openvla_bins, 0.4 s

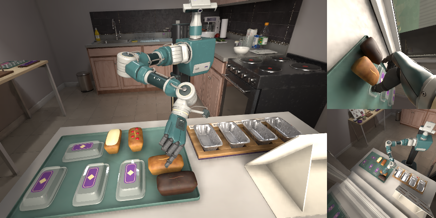R 10 156 593, -50 78 37, 10 48 -87, 58, tips 15 -3 125, 15 95 127, 6 44 74, -10 40 66, -22 39 60. Base. Camera 516, -4 -87 -49

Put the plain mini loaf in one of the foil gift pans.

129 146 144 128 127 127 142 128 125 128 128 130 128 128 128 129 128 128 129 129 128 128 128 128 128
